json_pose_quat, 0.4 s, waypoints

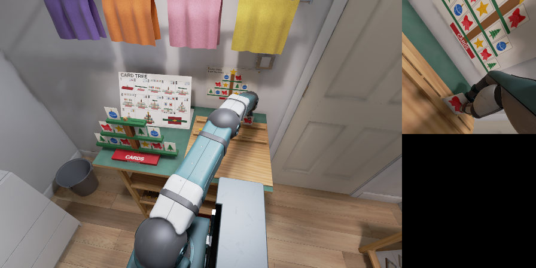R -179 -748 924, -24 0 -97, 0 -100 0, 0, tips 15 39 125, 21 52 126, 4 52 126. Base. Head -80 47. Camera -46 93 1650, 12 -67 -73, -98 -17 0
{"arm": {"position": [-0.179, -0.748, 0.924], "rotation": [0.000, -0.993, 0.001, 0.121], "gripper": 0.000, "thumb": [0.015, 0.039, 0.125], "index": [0.021, 0.052, 0.126], "middle": [0.004, 0.052, 0.126]}, "base": [0.000, 0.000, 0.000], "head": [-1.396, 0.821]}

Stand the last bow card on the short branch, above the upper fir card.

{"arm": {"position": [-0.158, -0.694, 0.984], "rotation": [0.000, -0.993, 0.000, 0.120], "thumb": [0.017, 0.054, 0.118], "index": [0.020, 0.041, 0.121], "middle": [0.004, 0.046, 0.122]}, "base": [0.000, 0.000, 0.001]}
